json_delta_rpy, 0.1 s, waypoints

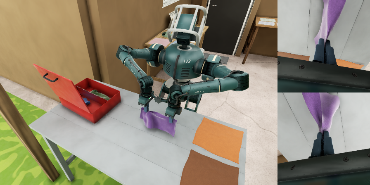R 471 -43 129, 0 0 -100, 100 1 0, 3. L 469 126 128, -1 -1 -100, -100 -2 1, 2. Base. Camera 1115 339 833, -66 -45 -60, -55 84 -2

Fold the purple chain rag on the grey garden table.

{"right": {"position": {"x": 0.0, "y": 0.0, "z": -30.0}, "rotation": {"roll": -0.3, "pitch": -5.5, "yaw": 0.1}, "grip": 0.01}, "left": {"position": {"x": 0.0, "y": 0.0, "z": -30.0}, "rotation": {"roll": 0.3, "pitch": -5.6, "yaw": 0.0}, "grip": 0.01}, "base": {"forward": -0.1, "left": 0.6, "turn_left": 0.0}}
